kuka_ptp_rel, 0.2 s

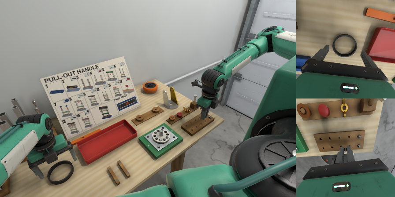R joints 83 49 -109 130 70 -75 81, 404 -190 56, 0 -1 -100, 6 -100 1, 11. L joints 80 62 -98 89 86 -72 26, 595 445 48, 0 -1 -100, -4 -100 1, 106. Torso joints 608. Base. Camera 103 403 598, 64 -51 -58, -64 -77 -2

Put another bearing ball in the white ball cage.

R: PTP_REL {A1 -0.10, A2 -5.82, A3 2.18, A4 -2.51, A5 1.97, A6 -1.54, A7 2.79}
R: GRIP(0.0)
